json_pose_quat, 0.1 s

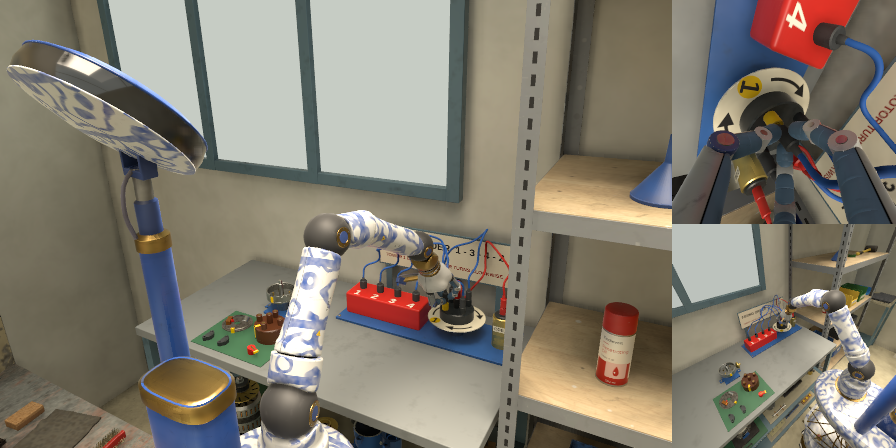R 691 -61 134, 56 -6 -82, 81 -13 57, 11, tips 0 -12 145, 13 7 146, -12 8 146. Base. Camera -582 -553 879, 78 52 -36, 53 -84 -5
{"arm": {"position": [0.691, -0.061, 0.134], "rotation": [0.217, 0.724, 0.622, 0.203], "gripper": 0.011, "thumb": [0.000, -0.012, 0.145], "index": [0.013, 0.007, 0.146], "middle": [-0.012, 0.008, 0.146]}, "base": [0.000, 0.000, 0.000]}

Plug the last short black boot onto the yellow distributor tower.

{"arm": {"position": [0.691, -0.060, 0.125], "rotation": [0.216, 0.724, 0.623, 0.202], "gripper": 0.019, "thumb": [0.000, 0.011, 0.130], "index": [-0.019, -0.010, 0.120], "middle": [0.018, -0.011, 0.121]}}
